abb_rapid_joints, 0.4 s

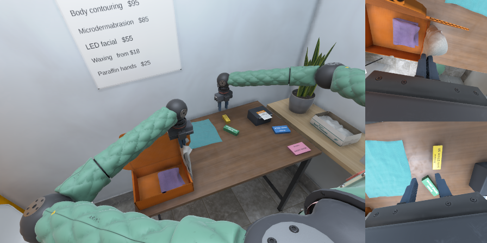R joints 75 33 -88 76 79 -81 41, 924 -194 142, 0 0 -100, 4 -100 0, 42. L joints 67 52 -74 121 76 -94 61, 651 207 244, 0 0 -100, -9 -100 0, 3. Torso joints 812. Base. Camera 100 354 856, 74 -22 -64, -38 -92 -12
T_ROB_R: MoveAbsJ [75.4,33.0,-88.0,75.7,79.3,-80.6,41.3], vmax, fine, tool0;
T_ROB_R: g_MoveTo 41.8;
T_ROB_L: MoveAbsJ [66.7,52.1,-74.3,120.9,75.8,-94.5,61.4], vmax, fine, tool0;
T_ROB_L: g_MoveTo 3.1;
Set_torso [811.6];
Set_base [0.0,0.0,0.0];

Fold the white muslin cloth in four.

T_ROB_L: MoveAbsJ [65.1,54.8,-74.7,120.0,74.6,-92.3,58.1], vmax, fine, tool0;
T_ROB_L: g_MoveTo 0.0;
Set_base [0.0,0.1,0.0];
